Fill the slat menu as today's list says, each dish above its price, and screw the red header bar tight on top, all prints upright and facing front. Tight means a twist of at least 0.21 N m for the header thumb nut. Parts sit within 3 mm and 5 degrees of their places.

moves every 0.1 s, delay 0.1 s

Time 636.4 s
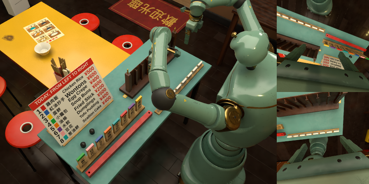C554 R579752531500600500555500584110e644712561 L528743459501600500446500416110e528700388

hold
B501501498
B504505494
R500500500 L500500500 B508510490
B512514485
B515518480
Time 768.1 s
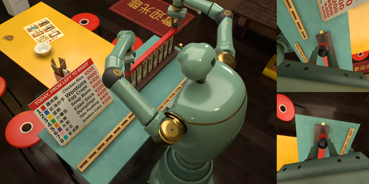C554 R563774582500600500595500469029e623729543 L490775491500600500466500594029e478710419

R500504499 L500504499
R500504499 L500504499
hold
R501501500500500500500
L500500499
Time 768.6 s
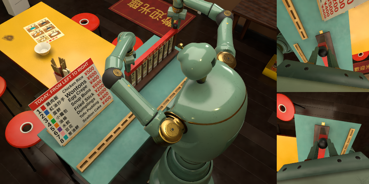C554 R563775582500600500595500469029e624730543 L490777491500600500466500594029e478711420

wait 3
L500500499
hold
hold
R500501500501522500500 L500501499500510500500
R500501500501544500500 L500501498500520500500
R500502500501552500500 L500501498499523501500
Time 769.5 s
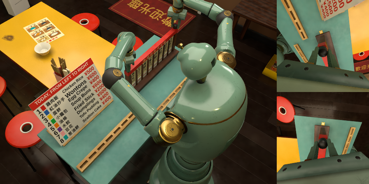C554 R563775582500600500585500448029e623730544 L490777491500600501476500597029e477713419

R501502500501553500500 L500501498499524501500e498505501
R501501500501552500500 L500501498500524500500
R501501500501552500500 L500501498499524500500
R501501500501553500500 L500501498499524500500
R501501500502554500500 L500501498499524500500
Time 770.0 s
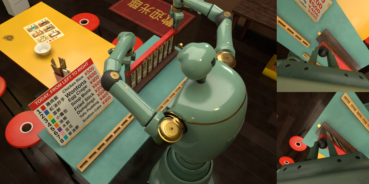C554 R563775582500600499503499400029e623732544 L490777491500600501521499598029e476717419

R501501500502553500500 L500501498499525500500
R500501500501552500500 L499501498499525500500
R500501499501553499500 L499501498499524501500
R500501499501553499500 L499501498499524501500
R501501499501553499500 L499501497499524500500
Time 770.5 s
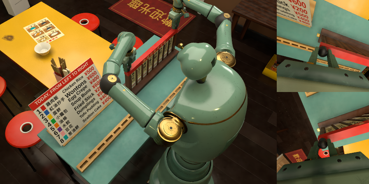C554 R563775582499600499417499445029e623735544 L491777491500600501562499578029e474722420

R501501499501552499500 L499501497499524501500e499505501
R501501499501552499500 L499501497499524501500
R500501499501553499500 L499501497499524501500
R500501499501553499500 L499501497499524501500
R500501499501552499500 L499502497499524501500
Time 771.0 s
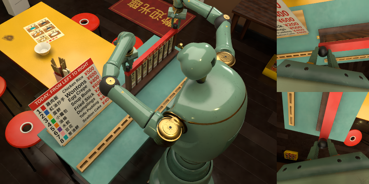C554 R563775582499600500409499541029e623738544 L491777491500600501590499543029e473726420

R500501499501552499500 L499502497499524501500
R500501499501553499500 L499502497499524501500
R500501499501553499500 L499502497499524501500
R500501499501553500500e500502500 L499502497499524501500
R500501499501552500500 L499502497499524501500
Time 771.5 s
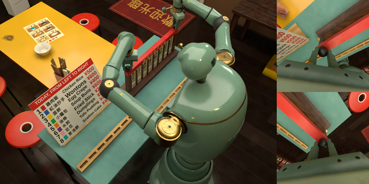C554 R563775582500600500485500599029e622740544 L491777491501600501600499499029e473731420

R500501500501549500500e500501500 L498502497499523501500
R500501500501530500500 L498502497499514502500
R500501500501511500500
hold
L498502497499500501500
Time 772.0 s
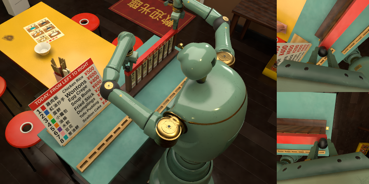C554 R563775582499600500541501591029e622740544 L491777491501600501596500473029e473733421

R500499499500500500500
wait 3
R500499499500500500511 L498502498499500501511
R500499499500497500500 L499502498499497501500
R500500500501480499500 L499501498499478501500
R500501500501462500500 L500499500500458501500
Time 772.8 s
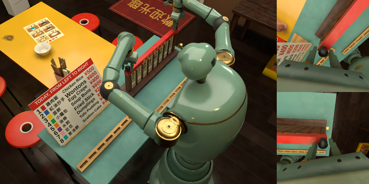C554 R563775582500600500535500594040e622740544 L490778491500600500598500480040e473732421

R501501500500455500500 L501499500500450500500
R501500500499454500500 L501499500501448500500
R500500499499453500500 L500499499501448500500
R500499499500453500500 L500499499501449500500
R500499500500453500500 L500499500501448500500e505479499
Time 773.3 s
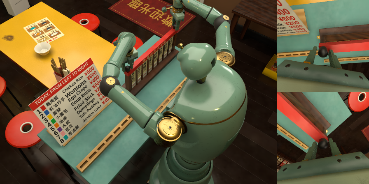C554 R563776582500600500450500587040e623737544 L490778491500600500572500570040e474723420

R501499500500454500500 L501499500500448500500
R500499500500453500500 L501498500500448500500
R500499499500454499500 L501499499501449500500
R500500499499454499500 L500499499501449500500
R500500499499453500500 L500499500501448499500e509482500
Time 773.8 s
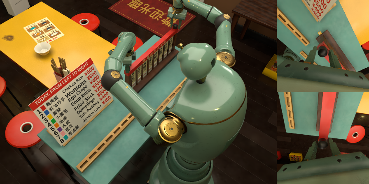C554 R563776582500600500401500515040e623735544 L490778491499600500480500598040e478713420

R500499500499453500500 L500499500501448499500
R501499500500454500500 L501499499500449500500e506491501
R501499499500453500500 L501499499500448500500e501499500
R501500499499454500500 L500499500501448500500e499502501
R500499500499453500500 L500500499501448500500e499501500
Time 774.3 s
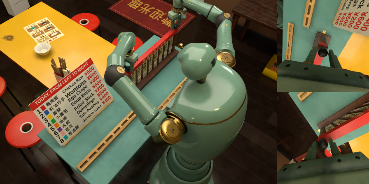C554 R563776582500600500427500431040e623733544 L490777491500600500406500535040e480708420

R500499500500453500500 L500500499500448499500e501498499
R500499500500454500500 L500499500500448499500e501500501
R500500499499454500500 L501499500500448500500e500502501
R500500499499453500500 L500500499501449500500e499500499
R501499499499453500500 L500500499501448500500e498502500
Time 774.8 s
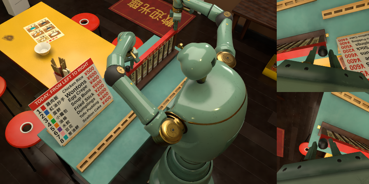C554 R563776582500600500509500400040e624731544 L490778491500600500420500439040e480708420

R501498499500454500500 L500499499501448500500e499501500
R500500500500453500500 L501499500501448500500e501499501
R500500500499453500500 L501499500500448500500e503497501
R500499500499456500500 L500500499500451499500
R501499500500473500500 L500500499501470499500
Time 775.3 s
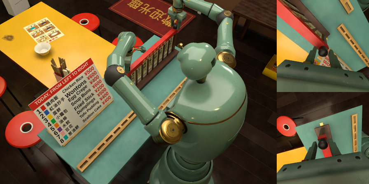C554 R563776582500600500584500445040e624729543 L490778491500600500508500400040e482707420

R500499499
hold
hold
hold
hold
R501499499500500500460 L500499500500500500460
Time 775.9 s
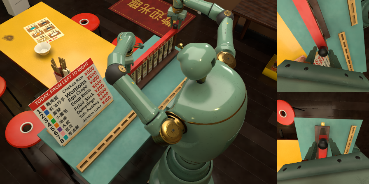C554 R563776582500600500591500459040e624729543 L490778491500600500525500403040e482706420

hold
hold
L500500500
R500500500500511500500 L500500500500512501500
R500500500500530500500 L500500500500533501500
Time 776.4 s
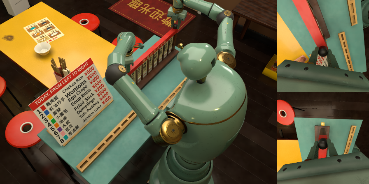C554 R563776582500600500588500452029e624729543 L490777491500600500517500401029e481707420

R500500500500543500500 L500500500499547500500
R501500500501547500500 L500500500499552500500
R501500500501547500500 L500500499499553500500
R501500500501547500500 L500501499499552500500
R501500500501547500500 L500501499499552501500
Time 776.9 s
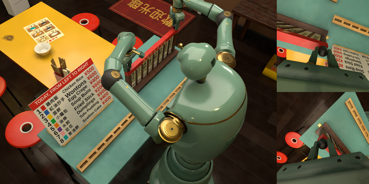C554 R563776582500600499520499402029e623731544 L491777491500600501429501430029e476716420

R500500500501547500500 L500501499499552501500
R500500500502547500500 L500501499499552501500
R501500500502547500500 L500501498499552501500
R501500500502546500500 L499501498499552501500
R501500500502547499500 L499501498499552501500
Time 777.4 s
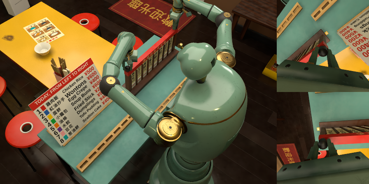C554 R563776582499600499435499424029e624733544 L491777491501600501403501523029e473726420

R501500500501547499500 L499501498499552501500
R501500500501547499500 L499502498499553501500
R501500500502547499500 L499502498499552501500
R501500500501546499500 L498502499500551501500
R501500500501546499500 L498502499500552501500
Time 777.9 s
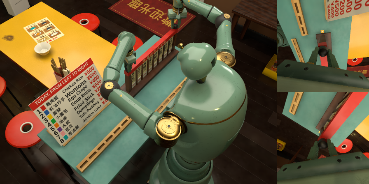C554 R563776582499600499400499504029e623736544 L491777491501600500468500595029e473735421

R500500500501547499500 L498502499500552501500
R500500500501547499500 L498502499500552501500
R501500500501546499500 L498502499500551501500
R501500500501547499500 L498502499500552501500
R501500500501547499500 L498502499500552501500e502509502
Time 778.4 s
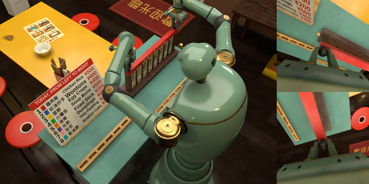C554 R563776582499600500441500581029e623738544 L491777491501600500562499578029e475744423

R500500500501547499500 L498502499500552501500e500502500
R500500500500546500500 L498502500500551501500e500500500
R500500500501546500500 L499502500500551501500e500502500
R500500500501547500500 L499502500500552501500e500503500
R500500500501536500500e501499500 L499502500500541501500
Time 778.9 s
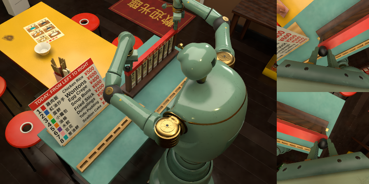C554 R563776582500600500528500596029e622741544 L491777491501600500599499490029e475744423

R500500500501517500500 L499502500500519501500
hold
L499502500500500501500
hold
L500500500500500500500
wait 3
L500500500500500500500
hold
hold
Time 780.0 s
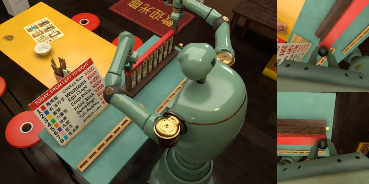C554 R563776582499600500542500591029e622740544 L491777491501600500596499472029e475745424

hold
R500500500500500499511 L500500500500499500511
L500501500500499501500
R500499500501500500500 L500502499e498497498
R501499499
R501499499500495500500 L501499499500495500500
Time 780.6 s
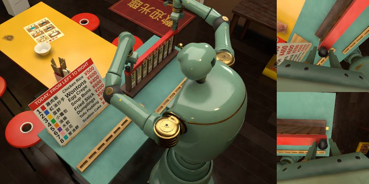C554 R563776582500600500542500591040e622740544 L490778491500600500596500473040e475744423

R500499499500478500500 L501499500500475500500
R500500500500461500500 L500499500501456500500
R501499500500455500500 L500499499501450500500
R501499499499454500500 L500499499501448500500
R500499499499453500500 L500499500500448500500
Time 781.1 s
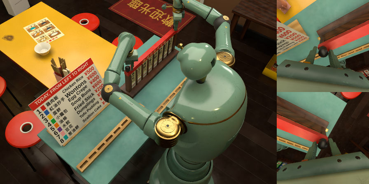C554 R563776582500600500484500599040e623738544 L491778491500600500593500537040e473737421

R500500500500453500500 L500499500500448500500
R500500500500454500500 L501499499501448500500
R500499499500454500500 L501499499501449500500
R500499499500453500500 L500499499501449500500
R501499500500453500500 L500499500501448500500
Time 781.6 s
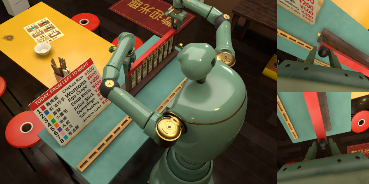C554 R563776582500600500412500548040e623736544 L491778491500600500517500598040e473727420

R501499500500454500500 L500498500500449499500
R500499499499453500500 L501498500500448499500
R500500499499453499500 L501499499501448500500
R500499500500454500500 L500499499501449500500
R500499500500454500500 L500499499500448500500
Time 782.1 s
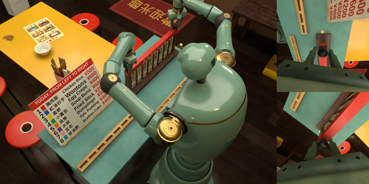C554 R563776582500600500408500460040e623734544 L491778491500600500426500568040e476717419

R501499499500453500500 L501499500500448500500
R501500499499453500500 L501499500501448500500
R500499500499453500500 L500499499501448500500
R500499500500454500500 L500499499501449499500
R500499499500453500500 L500499500501449499500e505492501
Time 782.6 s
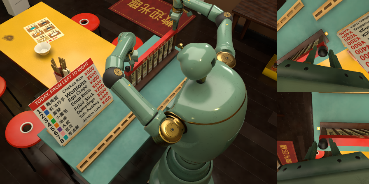C554 R563776582500600500474500403040e624732544 L490778491500600500403500474040e480709420

R501499499499453500500 L501499500500448500500e501500501
R500500499499453500500 L501500500500447500500e500501500
R500500500500453500500 L500500499501448500500e500499500
R500499500500453500500 L500499499501449500500e500499499
R501499499499453500500 L500499499501448500500e499501500
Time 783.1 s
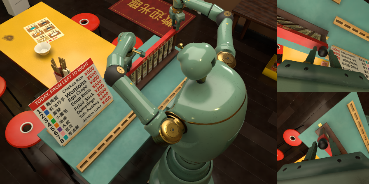C554 R563776582500600500560500420040e624730543 L490778491500600500470500405040e480708420

R501499500499458500500 L501499500500452499500
R500499500500476500500 L501499500500472499500
R500500499500493500500
R500500499500499500500
hold
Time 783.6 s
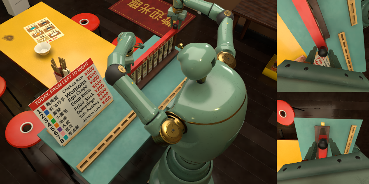C554 R563776582500600500591500459040e624729543 L491778491500600500525500403040e481707420

hold
R501499500500500500460 L500499499500500500460
hold
hold
hold
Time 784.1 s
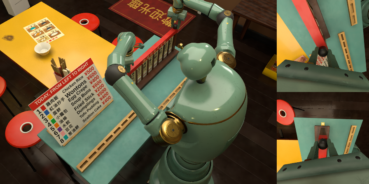C554 R563776582500600500591500459029e624729543 L491778491500600500524500403029e481707420

hold
R500499499500513500500 L500500499500514501500
R500499499501532500500 L500500499500535501500
R500499499501544500500 L500500499500548500500
R500499500501547500500 L500500499500552500500
R500499500501547500500 L500501499499553500500
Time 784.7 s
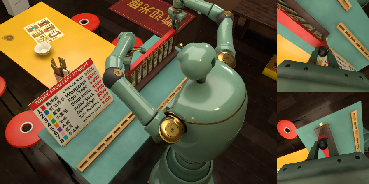C554 R563776582500600500552500414029e624731544 L491778491500600500460500408029e477713419

R500499500501546500500 L500501499499552500500
R500499500501546500500 L500501499499551500500
R500499500501547500500 L500501499499552501500
R500499500501547500500 L500501499499552501500
R500499500501547500500 L500501499499552501500
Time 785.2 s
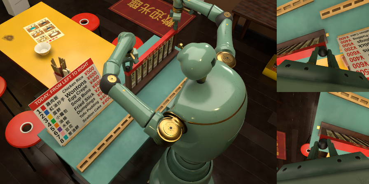C554 R563776582499600499465499406029e624733544 L491778491500600501401501485029e474723420

R500499500502547499500 L500501499499552501500
R500499500502547499500 L499501499499552501500
R500499500501547499500 L499502499499552501500
R500499500501546499500 L499502499499551501500
R500499500502547499500 L499502499499552501500
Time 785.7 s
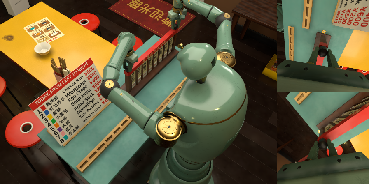C554 R563776582499600499405499470029e623735544 L491777491500600500434500575029e473733421

R500499500502547499500e500500500 L499502499500552501500
R500499500501546499500 L499502499500551500500
R501499500501546499500 L499502499499552501500
R501499500501547499500 L500502499499552501500e505520505
R501499500501547499500 L499502499499552500500
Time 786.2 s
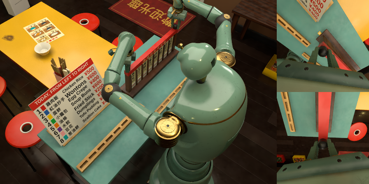C554 R563776582499600500418499557029e623736544 L491777491500600500529500596029e474742423

R501499500501547499500 L499502499499552500500e503509503
R501499500501547499500 L499502499499552501500e501502501
R500499500501546500500 L499502498499551501500e500501500
R501499500501546500500 L499502498499551501500e499499499
R501499500501547500500 L499502499499553501500e500500500
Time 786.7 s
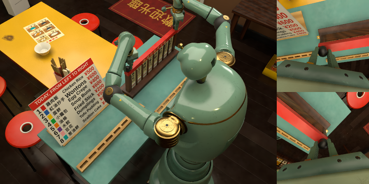C554 R563776582500600500494500600029e623738544 L491777491501600501596499527029e475745423

R501499500501546500500 L499502499499552501500e500500500
R501499500501534500500 L499502499499538501500e500499500
R501499500501516499500 L499502499499516501500
hold
hold
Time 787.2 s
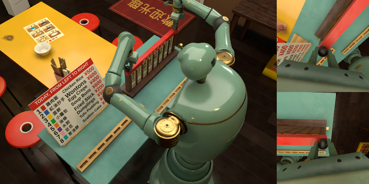C554 R563776582500600499542501591029e622740544 L491777491501600501596499473029e475744423

L500500499500500500500
hold
hold
hold
L500499499500500500500
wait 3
R501499500501499500511 L500499499500499500511
L500500499
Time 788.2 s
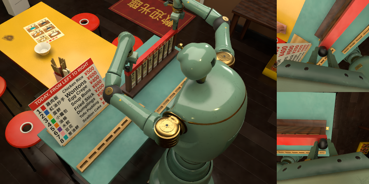C554 R563776582499600500542500591040e622740544 L491777491501600501596499472037e475744423

R500500499 L500502499500499501500
hold
L501500500499499501500
R500499499500486500500 L501499499500484500500
R500499499500466500500 L501499499501462500500
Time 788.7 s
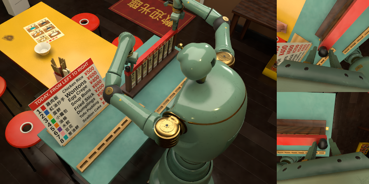C554 R563776582500600500534500594040e622740544 L491778491500600500599500483040e475743423

R500499499500455499500 L500499499501451500500
R500499499499453499500 L500499500500449500500
R500499499499453500500 L501499500500448500500
R501500500500454500500 L501499500501448500500
R501499500500453500500 L500499499501448500500
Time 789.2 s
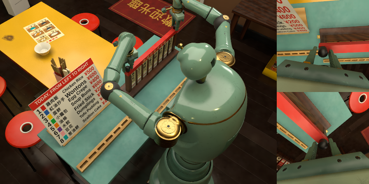C554 R563776582500600500448500586040e623737544 L491778491500600500569500572040e473733421

R500499499499453500500 L500499499501448500500
R500499500499453500500 L500499499501448500500
R501500500500454500500 L500499499501448500500
R501499500500453500500 L500499500501448499500
R500499499499454500500 L501499500500449499500
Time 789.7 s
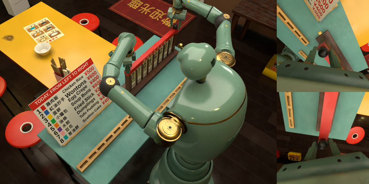C554 R563776582500600500401500511040e623735544 L491778491500600500475499597040e474724420

R500499499500454500500 L501499500500448500500
R500499500500453500500 L500499499501448500500
R501499499499453500500 L501498499501449500500
R500500499499454500500 L500498499500449500500
R500500500500454500500 L501499500500449499500
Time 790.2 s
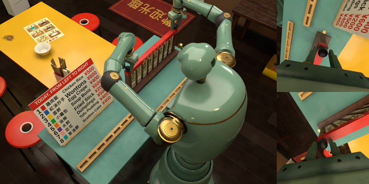C554 R563776582500600500429500429040e623733544 L491778491500600500405500531040e477715420

R500499500500453500500 L501499500501448499500
R501499499499453500500 L500499500501447500500
R501499499499453500500 L500499499500448500500e507489501
R500499500500454500500 L501499499500449500500e502497500
R500500500500454500500 L500499500501449500500e499501500
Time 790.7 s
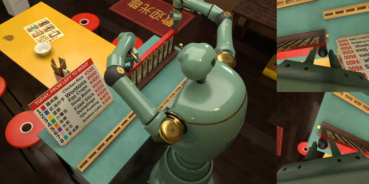C554 R563776582500600500512500401040e624731544 L491778491500600500423500437040e480708420

R500499499499453500500 L500500500501448500500e501499501
R501499499499453500500 L500500499501448500500e500500501
R501499500500453500500 L501499499501448500500e499500499
R500499500500454500500 L500499499501449499500
R500500499499468500500 L500499499500464500500
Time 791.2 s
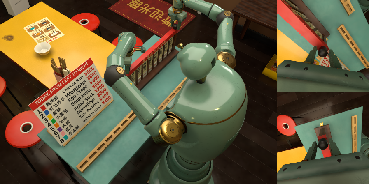C554 R563776582500600500586500448040e624729543 L491778491500600500512500401040e481707420

R500499499500488500500 L501499500500486500500
hold
R500500500500500500500 L500500499500500500500
R500500499
hold
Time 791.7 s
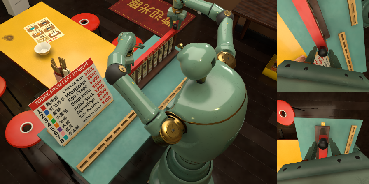C554 R563777582500600500591500458040e624729543 L491778491500600500525500403040e482706420

hold
R501499500500500500460 L500499500500500500460
hold
hold
hold
R500499499500506500500 L500500499500507500500
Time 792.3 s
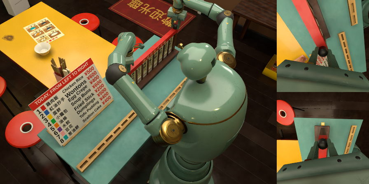C554 R563776582500600500591500458029e624729543 L491778491500600500525500403029e482706420

R500500499500524500500 L500500499500527500500
R500500499500540500500 L500500499500545500500
R500500500501546500500 L500500499499551500500
R500500500501547500500 L500500499499552500500
R500500500501546500500 L500501499499552500500
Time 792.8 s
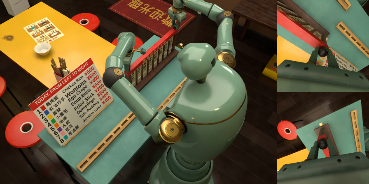C554 R563776582500600500550500413029e624731544 L491778491500600500458500409029e477714420

R500500500501546500500 L500501499499552500500
R500500500501547500500 L500501499499551501500
R500500500501547500500 L500501499499551501500
R500500500502547500500 L500501499499552501500
R500500500502546500500 L500501499499552501500
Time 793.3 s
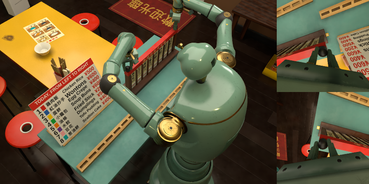C554 R563776582500600499463499407029e623733544 L491778491500600501401501487029e474724420

R500500500502547499500 L500501499499552501500
R500499500502547499500 L500501499499552501500
R500499500502546499500 L500502499499552501500
R500499500501547499500 L500502499499553501500
R500499500501547499500 L500502499499552501500
